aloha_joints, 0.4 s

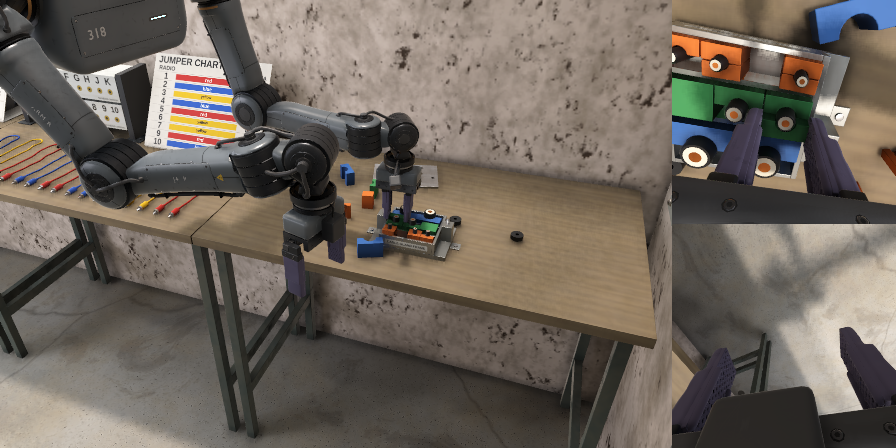R joints 29 -10 -12 78 -7 -109 23, 564 -81 219, 0 0 -100, 0 -100 0, 94. L joints 9 3 6 83 38 -93 60, 463 352 67, 0 0 -100, -97 -25 0, 38. Torso joints 707. Base. Camera 1020 -637 775, -50 67 -55, 81 59 -3
[0.160, 0.046, 0.108, 1.448, 0.660, -1.617, 1.049, 0.40, 0.503, -0.170, -0.218, 1.365, -0.128, -1.895, 0.395, 1.00, 0.707, 0.000, 0.000, 0.000]

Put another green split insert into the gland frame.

[0.160, 0.042, 0.112, 1.442, 0.659, -1.611, 1.047, 0.56, 0.503, -0.170, -0.218, 1.365, -0.128, -1.895, 0.395, 1.00, 0.707, 0.000, 0.000, 0.000]
